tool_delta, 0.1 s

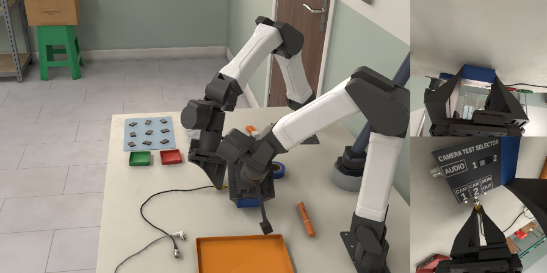R 46 722 984, -15 91 -39, 5 -39 -92, 10. L 119 727 924, -4 77 63, -100 1 -7, 60. Camera 742, 1 50 86, 100 -1 0

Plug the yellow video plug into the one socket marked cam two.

R503499501500502500490 L500500500500500500490
